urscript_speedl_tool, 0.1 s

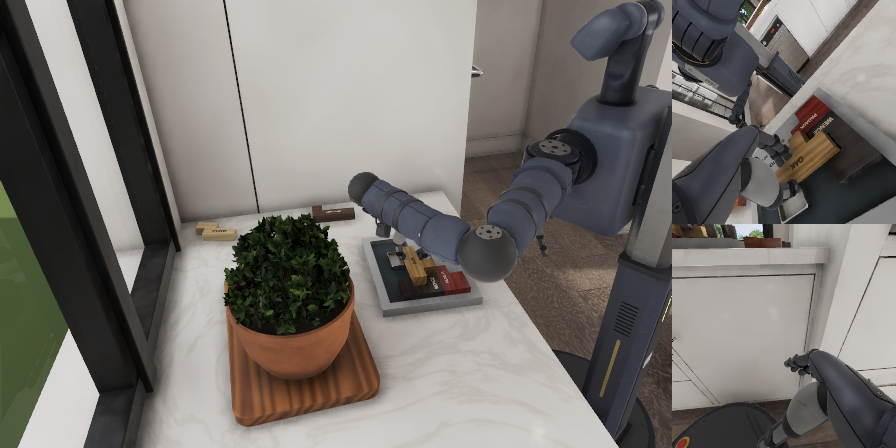R 521 937 1276, -14 81 -57, -97 1 24, 96, tips 15 -12 123, 21 106 124, 4 106 125, -13 107 122, -28 104 102. L 133 698 962, -1 98 18, -99 1 -11, 24, tips 15 -26 124, 24 -66 126, 6 -65 125, -10 -43 56, -22 -42 51. Base. Camera 1649, -3 53 85, 100 6 0

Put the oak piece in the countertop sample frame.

speedl(in_tool([0.000, 0.000, 0.000, 0.00, 0.00, 0.00]), a=5) # right
rq_move(0) # right
set_thumb([0.000, 0.000, 0.000]) # right
set_index([0.000, 0.000, 0.000]) # right
set_middle([0.000, 0.000, 0.000]) # right
set_ring([0.000, 0.000, 0.000]) # right
set_little([0.000, 0.000, 0.000]) # right
speedl(in_tool([0.000, 0.000, 0.000, 0.00, 0.00, 0.00]), a=5) # left
rq_move(231) # left
set_thumb([0.000, 0.000, 0.000]) # left
set_index([0.000, 0.000, 0.000]) # left
set_middle([0.000, 0.000, 0.000]) # left
set_ring([0.000, 0.000, 0.000]) # left
set_little([0.000, 0.000, 0.000]) # left
set_base([0.000, 0.000, 0.00])
